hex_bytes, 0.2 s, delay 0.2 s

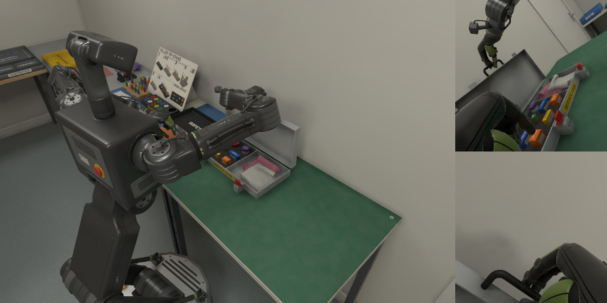R 125 661 1172, 40 84 35, 64 -54 55, 5, tips 15 37 125, 24 57 125, 6 57 125, -10 40 66, -22 40 59. L -289 811 1169, 49 86 -12, -84 50 21, 19, tips 15 -23 124, 15 -70 126, 7 -44 74, -10 -40 66, -21 -39 60. Base. Camera 937, -1 62 79, 100 2 0

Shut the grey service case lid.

7FE7577A9819804802F5B8008008008027F3804800800800800800800800800800800800800800800800D03800800800800800800800800800800800800800800800800800800
